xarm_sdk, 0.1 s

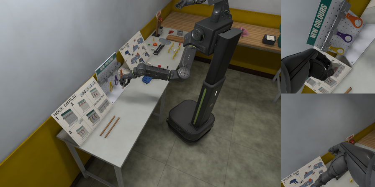R 431 -7 554, 28 79 -54, 92 -37 -7, 81, tips 13 -10 103, 18 89 104, 3 90 105, -11 90 102, -24 88 86. L 203 766 228, -2 40 -92, -91 -39 -15, 6, tips 13 -30 104, 19 -49 105, 5 -49 105, -9 -36 47, -18 -35 43. Base. Camera -675 1319 1154, 55 -45 -70, -63 -77 0
right.set_servo_cartesian([431.5, -6.8, 553.7, -172.2, -56.8, 61.5])
right.set_gripper_position(850)
right.move_thumb(12.5, -10.4, 103.3)
right.move_index(17.8, 89.0, 104.3)
right.move_middle(3.3, 89.6, 105.3)
right.move_ring(-10.6, 89.9, 102.2)
right.move_little(-23.7, 87.8, 85.8)
left.set_servo_cartesian([202.8, 766.0, 227.7, -170.8, 21.9, -63.4])
left.set_gripper_position(63)
left.move_thumb(13.4, -30.4, 103.6)
left.move_index(19.1, -48.7, 105.1)
left.move_middle(5.4, -49.3, 104.5)
left.move_ring(-8.8, -35.6, 47.1)
left.move_little(-18.3, -35.3, 42.5)
base.move(0.0, 0.0, 0.0)

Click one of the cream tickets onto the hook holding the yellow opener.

right.set_servo_cartesian([431.4, -6.9, 553.7, -172.1, -56.8, 61.5])
left.set_servo_cartesian([260.1, 778.2, 258.7, -171.3, 23.9, -63.1])
left.set_gripper_position(0)
left.move_thumb(15.4, -46.4, 97.6)
left.move_index(17.6, -38.5, 101.2)
left.move_middle(4.9, -42.2, 101.5)
left.move_ring(-9.0, -35.8, 46.9)
left.move_little(-17.8, -34.5, 43.1)
base.move(0.0, -0.1, 0.0)
